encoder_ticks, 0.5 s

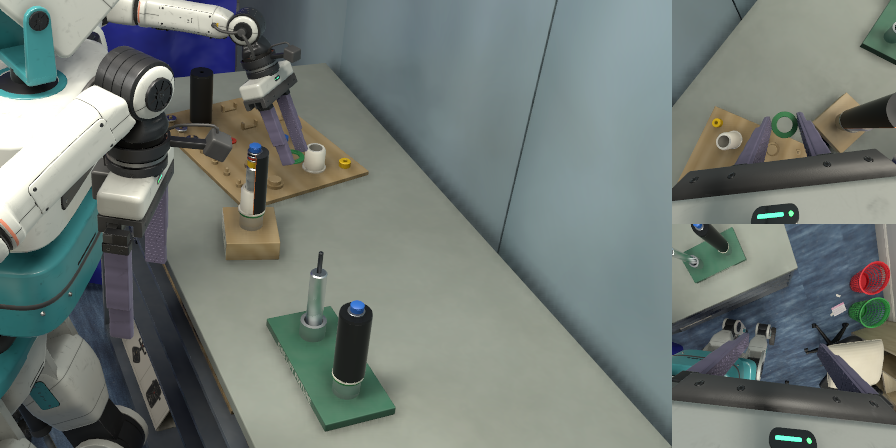R joints 142 62 -97 116 -50 113 -120, 300 -279 1152, 0 0 -100, 0 -100 0, 128. L joints 103 110 -106 112 -88 63 -17, 376 511 892, 43 -13 -90, -31 -95 0, 48. Torso joints 332. Base. Camera 557 -1138 1864, -4 83 -56, 99 12 10
3661,2758,940,3364,1479,3334,684,128,3224,3300,847,3322,1046,2770,1853,48,332,0,0,2048

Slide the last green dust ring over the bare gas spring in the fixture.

3660,2760,939,3366,1479,3334,684,128,3232,3061,869,3382,961,2772,2200,40,332,0,0,2048
